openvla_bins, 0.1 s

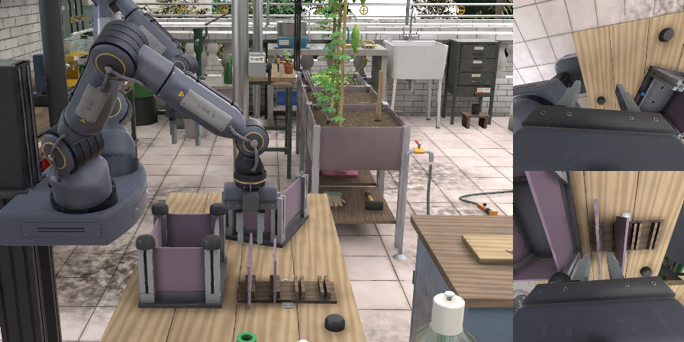R -14 144 1359, 0 95 30, 100 0 2, 30. L -213 -92 1896, 0 96 30, 97 8 -25, 66. Base. Camera 673, 0 -96 -29

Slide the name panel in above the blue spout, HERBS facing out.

128 131 125 127 131 128 70 128 128 128 128 128 128 152 128 128 128
